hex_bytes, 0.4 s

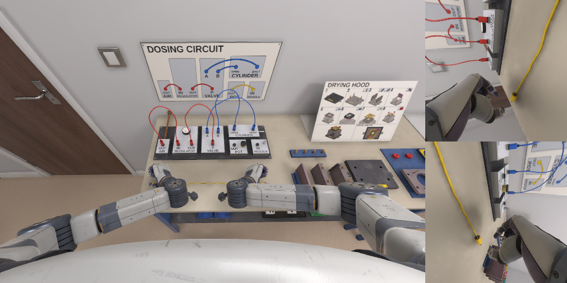R 216 697 294, 75 66 1, -2 0 100, 14, tips 15 27 125, 15 68 125, 7 43 74, -10 40 66, -21 39 60. L -252 697 293, -76 66 0, 0 0 -100, 14, tips 15 -26 125, 15 -68 126, 6 -43 74, -10 -40 66, -21 -39 59. Base. Head 0 55. Camera 754, 0 82 57, 100 0 0

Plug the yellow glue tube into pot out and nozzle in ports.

8587FB84C8288007FCDAF8008008008008008008008008008008008008008008008577FF84B800800800DB4800800800800800800800800800800800800800800800800800800800800
